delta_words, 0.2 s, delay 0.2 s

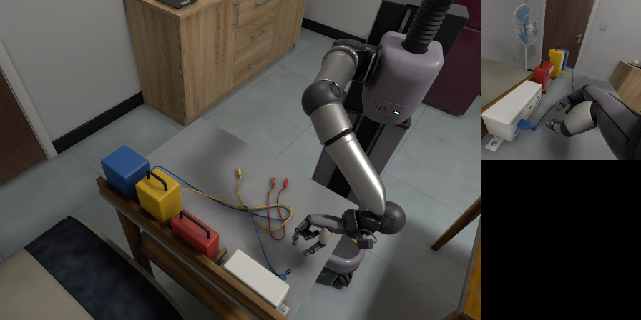R 192 682 364, -48 79 -39, -71 -8 70, 11, tips 13 23 105, 13 56 105, 6 37 62, -8 34 55. Base. Camera 788, 5 73 68, 100 -7 0

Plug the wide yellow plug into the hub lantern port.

R right 0 tipaway 0 open 70t500467499i505533499m499546543r500500500 B500500500
